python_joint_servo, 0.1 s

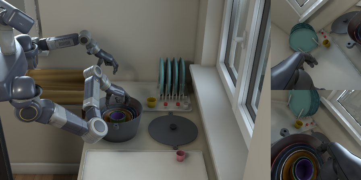R joints -4 58 -62 88 17 -98 62, 495 81 162, 2 -2 -100, 100 8 2, 82, tips 15 -2 124, 24 95 125, 6 96 126, -10 40 65, -22 39 59. L joints 80 78 -80 96 76 -64 4, 503 381 192, 0 0 -100, -99 17 0, 68, tips 15 -5 125, 24 -88 125, 6 -88 125, -10 -40 66, -21 -39 60. Torso joints 585. Base. Camera 167 -1486 1206, 22 83 -51, 97 -26 1
right.servo_j([-0.073, 1.019, -1.079, 1.544, 0.303, -1.719, 1.073])
right.gripper.move(0.082)
right.move_thumb(0.015, -0.002, 0.124)
right.move_index(0.024, 0.095, 0.125)
right.move_middle(0.006, 0.096, 0.126)
right.move_ring(-0.010, 0.040, 0.065)
right.move_little(-0.022, 0.039, 0.059)
left.servo_j([1.398, 1.358, -1.391, 1.676, 1.327, -1.123, 0.074])
left.gripper.move(0.068)
left.move_thumb(0.015, -0.005, 0.125)
left.move_index(0.024, -0.088, 0.125)
left.move_middle(0.006, -0.088, 0.125)
left.move_ring(-0.010, -0.040, 0.066)
left.move_little(-0.021, -0.039, 0.060)
torso.move(0.585)
base.move(0.000, 0.000, 0.000)

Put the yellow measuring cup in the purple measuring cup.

right.servo_j([-0.087, 1.082, -1.047, 1.552, 0.350, -1.774, 1.063])
right.gripper.move(0.064)
right.move_thumb(0.015, 0.009, 0.124)
right.move_index(0.024, 0.084, 0.125)
right.move_middle(0.006, 0.086, 0.126)
left.move_middle(0.007, -0.088, 0.125)
left.move_ring(-0.010, -0.040, 0.065)
left.move_little(-0.021, -0.039, 0.059)
